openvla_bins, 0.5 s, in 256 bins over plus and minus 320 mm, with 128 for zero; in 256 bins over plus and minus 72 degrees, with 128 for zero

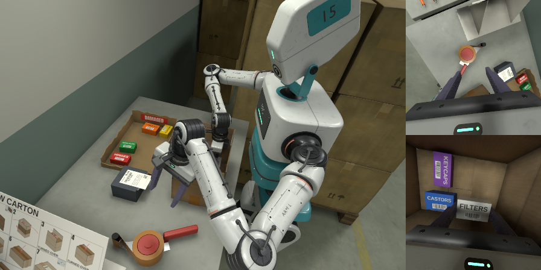R 54 141 1190, -10 78 62, 22 -59 77, 88. L -119 180 772, -34 73 60, -80 -56 23, 75. Base. Camera 911, 10 -78 -62

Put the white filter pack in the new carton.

127 137 136 128 128 128 202 128 128 128 128 128 128 149 128 128 128
